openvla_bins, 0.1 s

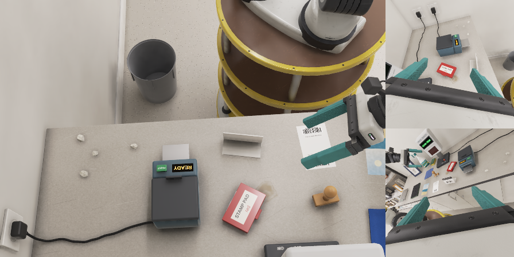R -130 -374 1058, 48 86 16, -85 41 33, 110. L 244 26 908, -72 38 57, 21 -67 71, 110. Camera 1116, -6 -43 -90

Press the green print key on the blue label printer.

128 128 128 128 128 128 255 128 128 128 128 128 128 162
